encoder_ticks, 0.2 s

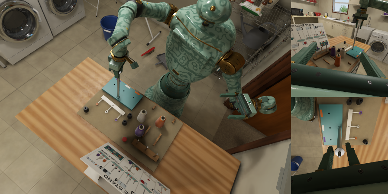R joints 125 11 -106 54 -104 119 -114, 596 -109 291, 0 0 -100, 91 42 0, 31. L joints -3 33 70 137 -92 95 -58, 324 369 318, 76 -65 -7, -65 -75 -11, 110. Torso joints 287. Base. Camera 919 269 994, -42 -24 -88, -71 69 15
3473,2177,840,2666,867,3401,750,31,2011,2425,2849,3607,1004,3133,1385,110,287,0,0,2048

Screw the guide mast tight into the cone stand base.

3478,2176,831,2665,877,3396,596,15,2011,2426,2849,3607,1004,3133,1385,110,287,0,0,2048
